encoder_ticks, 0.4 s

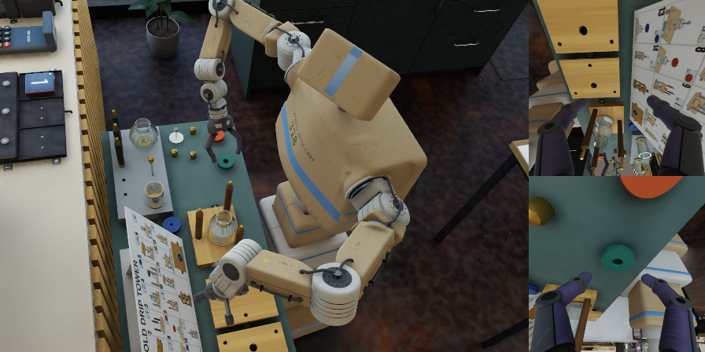R joints 81 71 -123 124 -35 -1 -58, 212 -264 19, -7 50 -86, -99 -14 0, 74, tips 0 -45 146, 0 45 147. L joints 117 37 -122 99 -62 23 -34, 412 262 179, -2 -17 -98, 99 -11 0, 90, tips 0 53 146, 0 -53 146. Torso joints 463. Base. Camera 614 665 1436, -29 -47 -83, -93 35 13
2965,2859,646,3458,1645,2037,1392,74,0,-45,146,0,45,147,3383,2474,655,3179,1341,2309,1658,90,0,53,146,0,-53,146,463,0,0,2048

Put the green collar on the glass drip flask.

2904,2818,640,3400,1702,2031,1361,74,0,-46,146,0,45,147,3383,2474,655,3179,1341,2309,1658,90,0,53,146,0,-53,146,463,0,0,2048
